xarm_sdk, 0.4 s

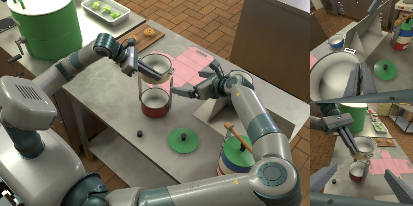R 630 -101 352, 17 81 -56, 98 -20 0, 128. L 629 47 285, 51 -57 -64, -74 -67 0, 7. Base. Camera -58 -528 1163, 49 42 -76, 66 -76 1
right.set_servo_cartesian([630.1, -100.7, 351.8, 179.9, -56.1, 78.4])
right.set_gripper_position(850)
left.set_servo_cartesian([629.1, 46.9, 285.2, 179.7, -50.1, -47.6])
left.set_gripper_position(46)
base.move(0.0, 0.0, 0.0)

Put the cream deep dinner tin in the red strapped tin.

right.set_servo_cartesian([630.0, -100.6, 351.9, 179.8, -56.0, 78.4])
left.set_servo_cartesian([628.3, 46.2, 256.1, 180.4, -49.6, -48.1])
left.set_gripper_position(3)
base.move(0.0, -0.1, 0.0)
